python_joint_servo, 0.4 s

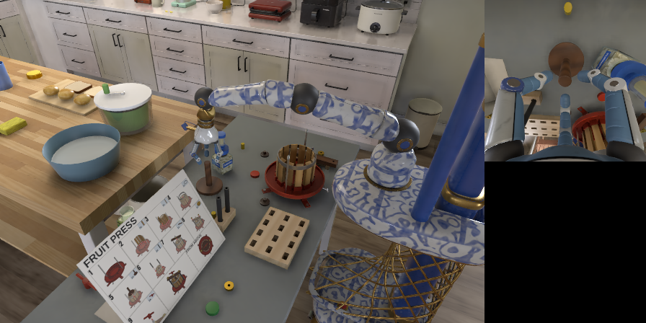R joints -23 64 -18 40 18 75 128, 682 199 925, 5 3 -100, -45 -89 -5, 45, tips 0 -31 147, 27 15 147, -26 15 147. Torso joints 534. Base. Camera 73 1051 1703, 38 -70 -61, -89 -47 -1
arm.servo_j([-0.408, 1.117, -0.315, 0.700, 0.311, 1.304, 2.235])
arm.gripper.move(0.045)
arm.move_thumb(0.000, -0.031, 0.147)
arm.move_index(0.027, 0.015, 0.147)
arm.move_middle(-0.026, 0.015, 0.147)
torso.move(0.534)
base.move(0.000, 0.000, 0.000)

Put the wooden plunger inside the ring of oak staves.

arm.servo_j([-0.412, 1.142, -0.311, 0.726, 0.313, 1.261, 2.231])
arm.move_thumb(0.000, -0.031, 0.146)
arm.move_middle(-0.026, 0.016, 0.147)
